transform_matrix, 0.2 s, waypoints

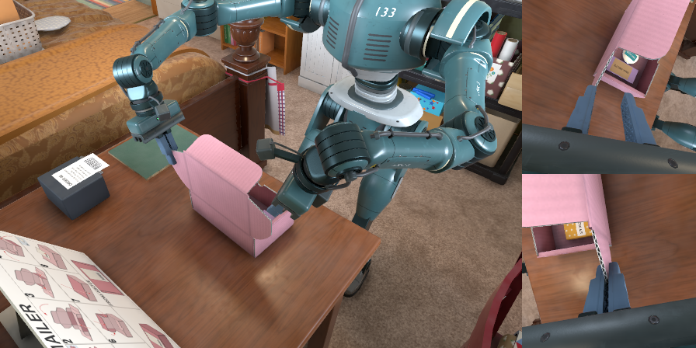R 609 -148 153, -5 33 -94, 100 4 -4, 2. L 597 157 218, -2 -50 -86, -96 -23 16, 32. Base. Camera 969 447 724, -54 -49 -68, -67 74 0
right matrix: -0.029 0.998 -0.052 0.609 0.943 0.044 0.331 -0.148 0.333 -0.039 -0.942 0.153; gripper: 0.002
left matrix: 0.281 -0.960 -0.025 0.597 -0.834 -0.231 -0.502 0.157 0.475 0.162 -0.865 0.218; gripper: 0.032
base: 0.000 0.000 0.000

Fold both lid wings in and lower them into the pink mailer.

right matrix: -0.029 0.998 -0.054 0.609 0.943 0.045 0.331 -0.148 0.332 -0.041 -0.942 0.153; gripper: 0.004
left matrix: 0.068 -0.998 -0.016 0.601 -0.933 -0.058 -0.356 0.157 0.354 0.039 -0.934 0.208
